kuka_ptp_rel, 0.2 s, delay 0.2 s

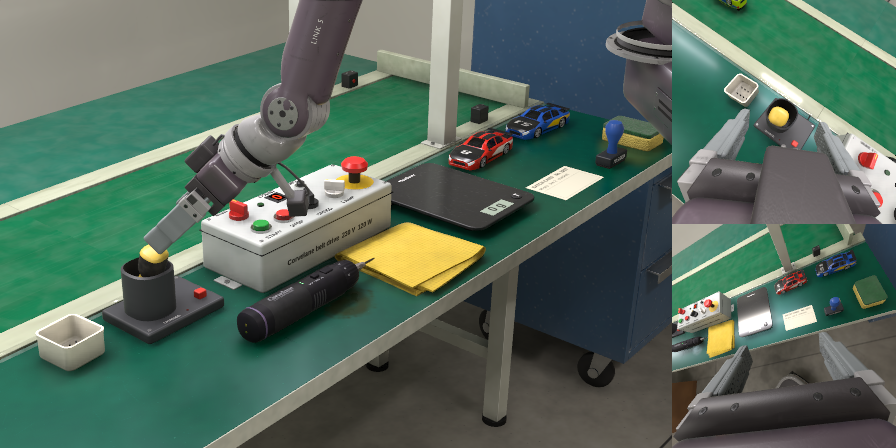R joints -18 -1 58 105 -55 -30 -140, 400 22 1033, 39 56 -73, 66 -72 -20, 94. L joints 90 62 14 85 -28 -28 12, 107 759 894, 22 66 -72, 95 -31 0, 94. Torso joints 802. Camera -1101 650 1459, 90 -7 -43, -7 -100 0

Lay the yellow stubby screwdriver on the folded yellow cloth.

R: PTP_REL {A1 -0.05, A2 0.00, A3 0.00, A4 -0.01, A5 0.04, A6 0.04, A7 0.01}
L: PTP_REL {A1 0.14, A2 1.06, A3 -0.49, A4 -1.13, A5 -0.69, A6 0.53, A7 0.63}
L: GRIP(84.0)
